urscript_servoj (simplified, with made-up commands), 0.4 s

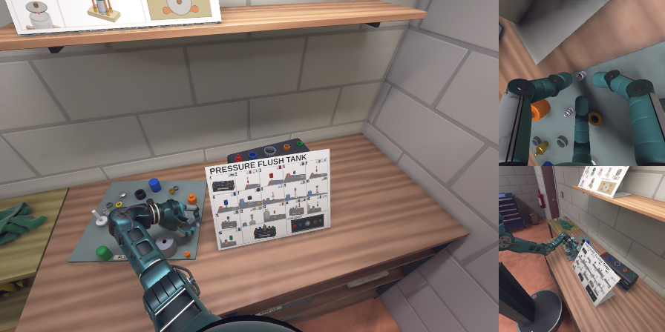R joints -44 36 58 -69 -99 -91, 536 206 49, 28 -38 -88, -52 71 -47, 29, tips 0 -23 153, 20 11 152, -20 12 153. Torso joints 683. Base. Camera 111 0 751, 71 0 -70, 0 -100 0
servoj([-0.7692, 0.6360, 1.0118, -1.1967, -1.7303, -1.5912])
rq_move(205)
set_thumb([0.000, -0.023, 0.153])
set_index([0.020, 0.011, 0.152])
set_middle([-0.020, 0.012, 0.153])
set_torso([0.683])
set_base([0.000, 0.000, 0.0000])

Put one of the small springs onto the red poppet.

servoj([-0.7261, 0.6223, 0.9675, -1.1895, -1.6686, -1.5530])
rq_move(204)
set_index([0.019, 0.012, 0.152])
set_base([0.000, 0.000, 0.0001])
